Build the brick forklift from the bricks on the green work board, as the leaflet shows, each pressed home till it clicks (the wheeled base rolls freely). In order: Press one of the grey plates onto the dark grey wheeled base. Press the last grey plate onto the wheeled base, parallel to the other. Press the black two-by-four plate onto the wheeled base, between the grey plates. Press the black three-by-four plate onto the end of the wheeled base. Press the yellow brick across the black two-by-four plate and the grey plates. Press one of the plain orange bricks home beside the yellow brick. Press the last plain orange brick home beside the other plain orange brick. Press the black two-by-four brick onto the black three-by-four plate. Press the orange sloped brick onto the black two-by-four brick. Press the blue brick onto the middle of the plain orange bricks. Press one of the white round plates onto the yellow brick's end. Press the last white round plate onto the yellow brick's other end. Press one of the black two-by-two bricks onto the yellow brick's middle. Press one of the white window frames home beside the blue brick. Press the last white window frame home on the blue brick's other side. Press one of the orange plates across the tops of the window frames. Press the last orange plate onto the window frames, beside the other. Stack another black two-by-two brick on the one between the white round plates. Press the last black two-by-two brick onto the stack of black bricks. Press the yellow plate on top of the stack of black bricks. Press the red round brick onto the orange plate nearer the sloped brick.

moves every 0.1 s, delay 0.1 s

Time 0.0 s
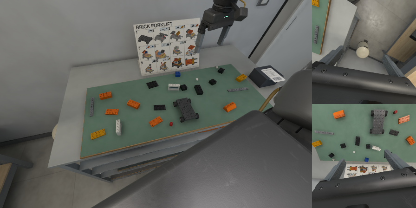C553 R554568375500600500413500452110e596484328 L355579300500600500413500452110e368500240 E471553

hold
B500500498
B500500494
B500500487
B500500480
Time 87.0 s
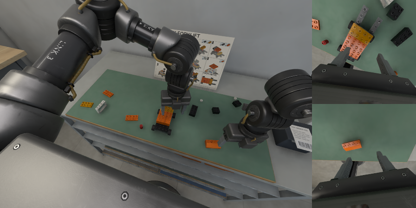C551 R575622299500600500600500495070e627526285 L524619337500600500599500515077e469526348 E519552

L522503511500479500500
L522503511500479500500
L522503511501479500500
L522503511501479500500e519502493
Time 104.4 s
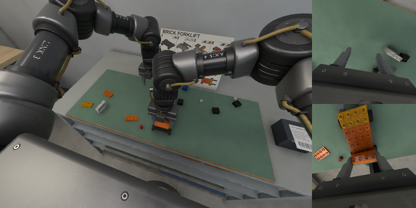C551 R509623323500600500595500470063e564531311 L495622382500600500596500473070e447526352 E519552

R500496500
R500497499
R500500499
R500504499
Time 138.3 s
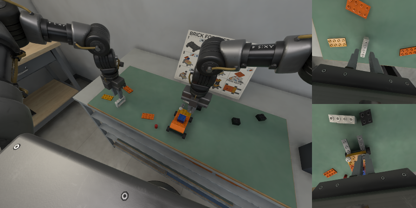C551 R543623340500600500589500454008e589530307 L452624365500600499583500444029e401529343 E519552

hold
hold
R500503500
R500505500
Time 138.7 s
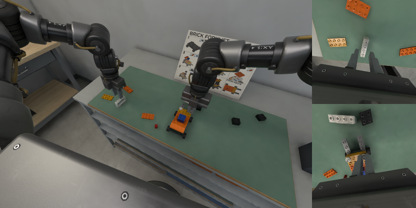C551 R543623340500600500589500454008e589530307 L452624365500600499583500444029e401529343 E519552

R500505500
hold
hold
hold
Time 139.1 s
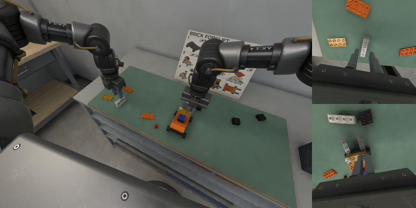C551 R543624340500600500589500454008e589531308 L452624365500600500583500444029e401529343 E519552

R500503499
hold
hold
hold
R500502500
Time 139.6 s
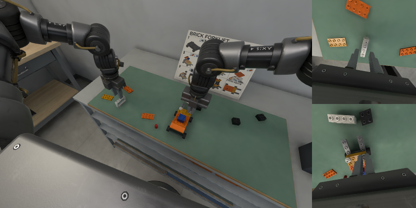C551 R543624340500600501589500454008e589531308 L452624365500600500583500444029e401529343 E519552

R500500500
hold
R500500500499499500510
R500500500499499500508
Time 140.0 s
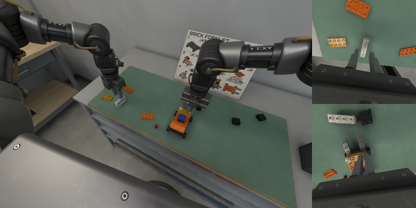C551 R543624340500600500589500454008e589531307 L452624365500600499583500444029e401529343 E519552

R500500500500500500500
hold
hold
hold
R500493499
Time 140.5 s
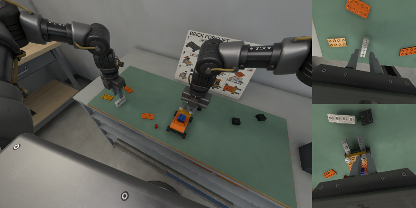C551 R543624340500600500589500454016e589531307 L452623365500600499583500444029e401529343 E519552

R500486500500501500500
R502483502500505500500
R505487504500511500500
R507493506500516500500
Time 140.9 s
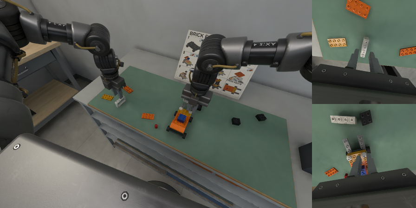C551 R544619341500600500586500448016e590528307 L452623365500600499583500444029e401529343 E519552

R508497508500519500500
R509500509500520500500e500497499
R509501509500520500500e498494499
R509501509500520500500e499496499
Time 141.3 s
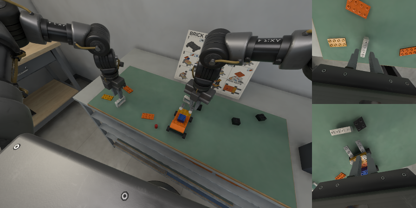C551 R547618344500600500572500431016e590527306 L452623365500600499583500444029e401529343 E519552

R509501508500520500530
R510502509500520500500
R509503509500520500500
R509504509500520500500
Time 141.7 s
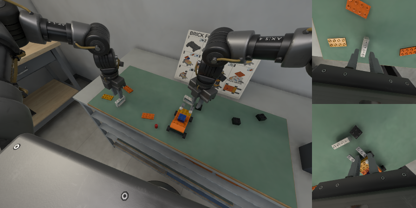C551 R550618347500600500551500414036e591528306 L452623365500600499583500444029e401529343 E519552

R508504508500520500500
R508504508500520500500
R508504508500520500500e499502501
R509505508500520500500e499498500
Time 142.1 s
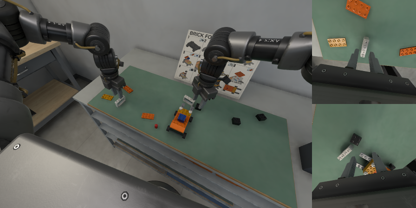C551 R553620350500600500526500404046e591531307 L452623365500600499583500444029e401529343 E519552

R509505508500520499500e498498500
R508505508500520500500e499504501
R507505508500520500500e500510502
R508506508500520500500e501512502
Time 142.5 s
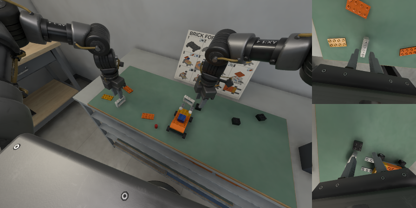C551 R556622354500600500500500400046e591532307 L452623365500600499583500444029e401529343 E519552

R508507507500520500500e500510502
R507508506500520500500
R506509505500519499500
R505510505501517499500
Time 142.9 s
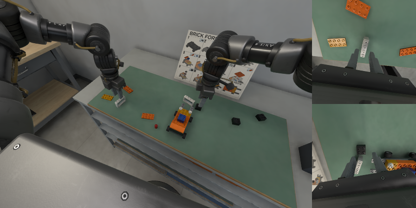C551 R559625356499600499473499404046e590536308 L452624365500600499583500444029e401529343 E519552

R503510503501513500500
R502508502500508500500
hold
hold
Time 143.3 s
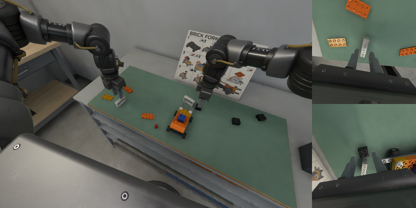C551 R560629358500600499459500409046e590539308 L452624365500600499583500444029e401529343 E519552

hold
R500507500
R500515500
R500521500
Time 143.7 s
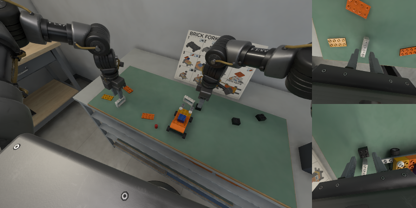C551 R560630358500600500459500409046e590541309 L452624365500600499583500444029e401529343 E519552

R500520500501499500500
R500513500
hold
R500500500500500500500
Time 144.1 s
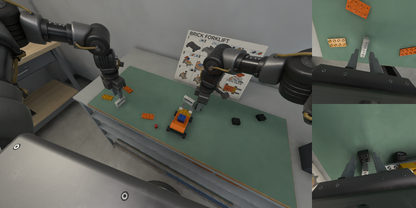C551 R560636358500600500459500409046e590545309 L452624365500600499583500444029e401529343 E519552

hold
hold
R500500500500500500460
R500500500500500500460
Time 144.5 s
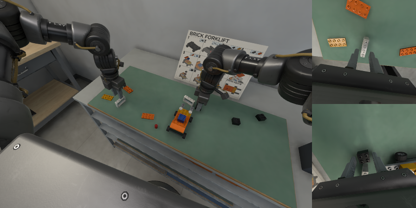C551 R560637358500600500459500409046e590545309 L452624365500600499583500444029e401529343 E519552

R500500499500500500460
R500499499500500500460
R500499500500500500469
hold
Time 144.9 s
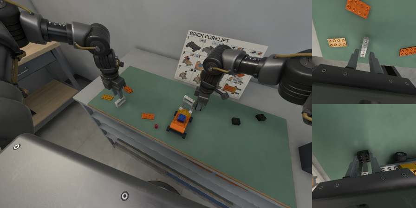C551 R560636358500600500459500409030e590545309 L452624365500600499583500444029e401529343 E519552

R500500500
hold
hold
R500492500
R500483500
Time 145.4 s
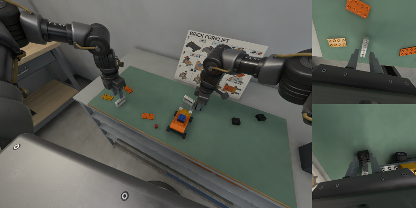C551 R560636358500600500459500409030e590545309 L452624365500600499583500444029e401529343 E519552

R499475499500498500500
R498474498500495500500
R498476498500489500500
R498480498500484500500
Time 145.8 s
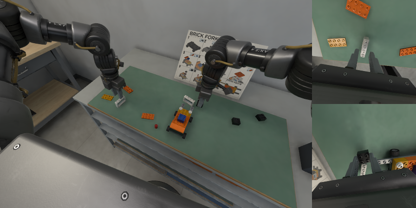C551 R560626357500600500465500406030e591538308 L452624365500600499583500444029e401529343 E519552

R497482497499480500500
R496483497499479500500
R495483496500479500500e497480497
R493484495500480500500
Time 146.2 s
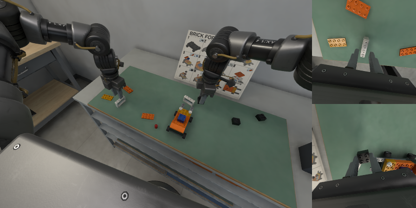C551 R558619356500600500495500400030e590532307 L452624365500600499583500444029e401529343 E519552

R492484494500479500500
R491486493500479501500
R490488492500479501500
R489490492500480500500
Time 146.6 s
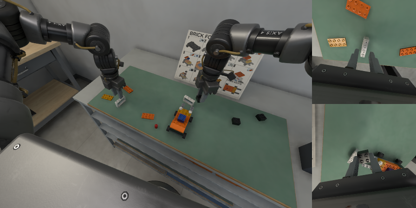C551 R554614353500600500523500403030e589525306 L452623365500600499583500444029e401529343 E519552

R487492491500479500500
R486494490500479500500
R485496490500479500500
R485498490500480500500
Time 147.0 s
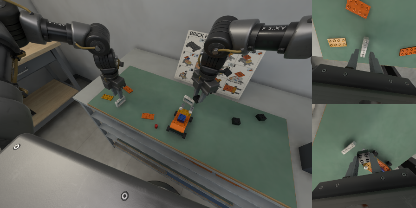C551 R550612350500600500546500411030e588522306 L452623365500600499583500444029e401529343 E519552

R485500490500479500500
R486500490500479500500
R486501489500479500500
R485501489500480501500
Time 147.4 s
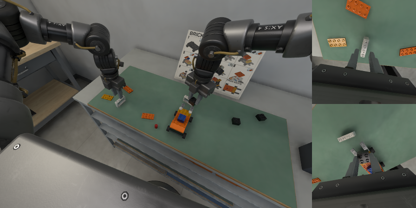C551 R544612346500600500568500427030e585520305 L452623365500600499583500444029e401529343 E519552

R485502489499479501500
R486502489499480500500
R487504491500482500500e490495500
R489506492500486500500
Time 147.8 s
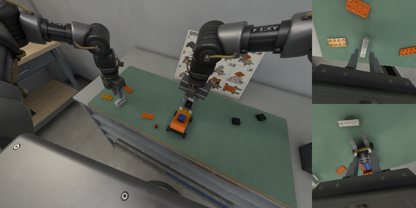C551 R539613342500600500585500447030e582519306 L452623365500600499583500444029e401529343 E519552

R494505495500492500500
hold
hold
R500500500500500500500
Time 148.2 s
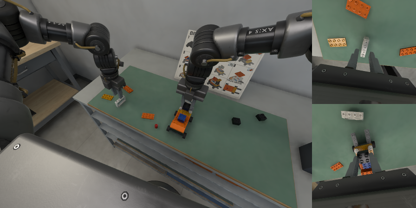C551 R537614341500600500589500454030e581518306 L452623365500600499583500444029e401529343 E519552

hold
R500503500 L500505500
R500510501 L500514500
R501515501 L501522500
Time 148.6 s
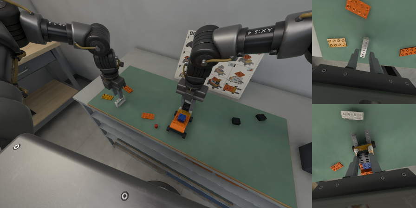C551 R537615341500600500589500454030e581519306 L452625365500600499583500444029e401530343 E519552

R500515501 L501525500
R500511500 L501520500
R500506499 L500511500
Le502500501
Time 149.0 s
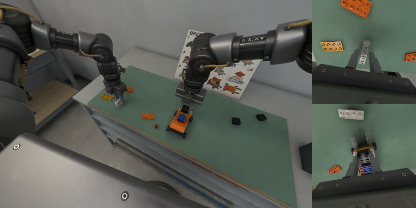C551 R537620341500600500589500454030e581523307 L452633365500600499583500444029e403535345 E519552

R501501499 L500499499501500500500
hold
R501501500
hold
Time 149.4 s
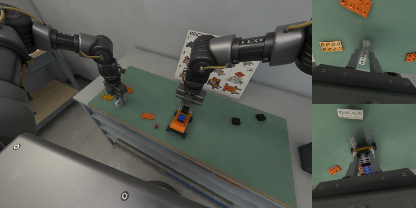C551 R537621341500600500589500454030e581523307 L452633365500600500583500444029e403534345 E519552

R500502500
R500503500
hold
hold
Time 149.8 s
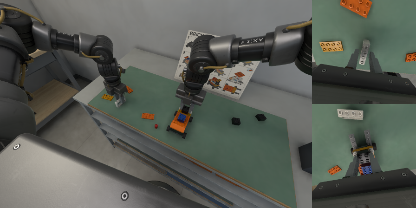C551 R537621342500600500589500454030e581523308 L452633365500600500583500444029e403534345 E519552

hold
R500501500
R500499500
hold
